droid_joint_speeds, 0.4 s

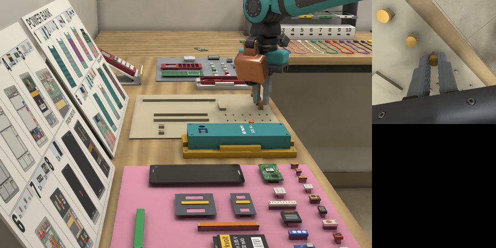R joints 38 19 88 0 74 -111, 670 -478 851, 0 1 -100, -96 29 0, 12. Camera 606 818 1208, 18 -93 -31, -98 -19 1

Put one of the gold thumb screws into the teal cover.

[-0.03, -0.05, -0.16, 0.00, 0.21, -0.06, 1.00]
